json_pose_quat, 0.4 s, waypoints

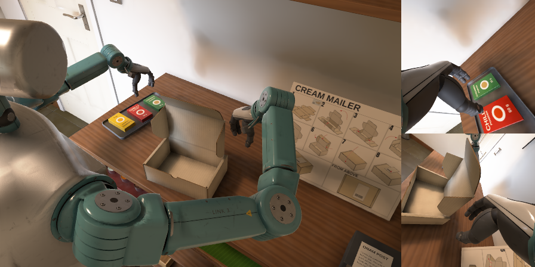R 553 -168 193, 0 0 -100, 39 92 0, 45, tips 15 17 124, 21 77 126, 4 77 125. L 633 368 111, 0 0 -100, -100 -6 0, 73, tips 15 -3 124, 21 -90 126, 4 -90 125. Base. Camera -52 -521 847, 56 48 -68, 63 -78 -3
{"right": {"position": [0.553, -0.168, 0.193], "rotation": [0.002, -0.199, -0.980, -0.001], "gripper": 0.045, "thumb": [0.015, 0.017, 0.124], "index": [0.021, 0.077, 0.126], "middle": [0.004, 0.077, 0.125]}, "left": {"position": [0.633, 0.368, 0.111], "rotation": [0.000, 0.728, -0.686, 0.001], "gripper": 0.073, "thumb": [0.015, -0.003, 0.124], "index": [0.021, -0.090, 0.126], "middle": [0.004, -0.090, 0.125]}, "base": [0.000, 0.000, 0.000]}

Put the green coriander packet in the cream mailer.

{"right": {"position": [0.563, -0.170, 0.193], "rotation": [-0.001, -0.172, -0.985, 0.001], "gripper": 0.044, "thumb": [0.015, 0.016, 0.124], "index": [0.021, 0.076, 0.125], "middle": [0.004, 0.076, 0.125]}, "left": {"position": [0.632, 0.367, 0.112], "index": [0.021, -0.091, 0.125]}, "base": [0.000, 0.028, -0.049]}
